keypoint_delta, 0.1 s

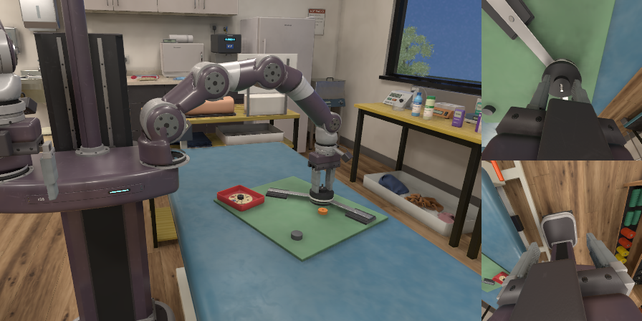R -367 242 516, 0 100 0, -95 0 -30, 94. L 277 457 1053, 0 100 0, 91 -1 40, 44. Base. Camera 518, 0 33 94, 100 -1 0

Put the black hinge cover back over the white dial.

R500500500 L500499500 B500500500
